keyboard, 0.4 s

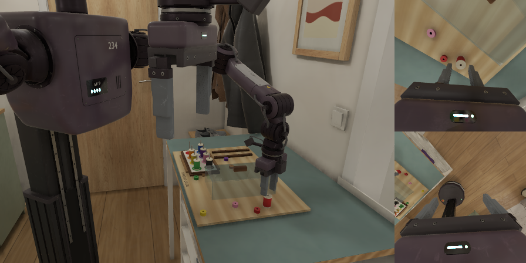R -14 108 368, 0 100 0, -40 0 -92, 110. L 240 481 788, 0 100 0, 75 0 67, 40. Base. Camera 559, 0 34 94, 100 -1 0

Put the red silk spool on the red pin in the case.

L> f12
